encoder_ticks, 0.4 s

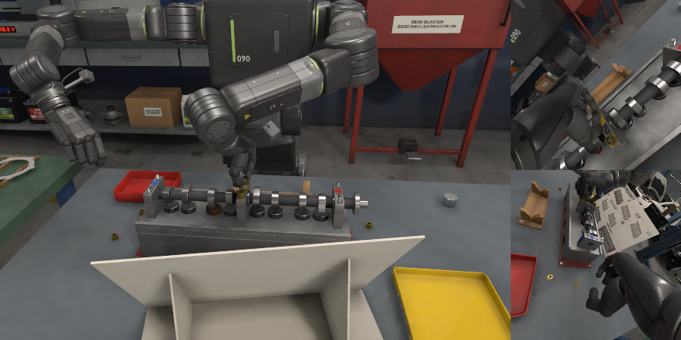R joints 102 80 -111 104 116 -52 -48, 410 -342 183, 0 0 -100, 49 87 0, 12, tips 18 28 106, 18 66 108, 7 44 74, -10 40 66, -22 39 60. L joints 89 2 -101 61 122 -105 -131, 415 6 159, 0 1 -100, 98 -19 0, 2, tips 17 -34 106, 19 -58 108, 6 -45 62, -10 -43 56, -22 -42 51. Torso joints 342. Base. Camera 1079 127 582, -86 -13 -50, -13 99 -2
3211,2955,785,3233,3372,1455,1504,12,18,28,106,18,66,108,7,44,74,-10,40,66,-22,39,60,3061,2071,895,2738,3431,857,554,2,17,-34,106,19,-58,108,6,-45,62,-10,-43,56,-22,-42,51,342,0,0,2048

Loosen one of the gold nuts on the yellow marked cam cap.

3212,2955,785,3233,3372,1454,1504,12,18,28,106,18,66,108,7,44,74,-10,40,65,-21,39,59,3048,2164,925,2805,3490,1004,818,0,20,-53,95,22,-39,96,6,-45,63,-11,-43,56,-21,-42,51,341,0,0,2048
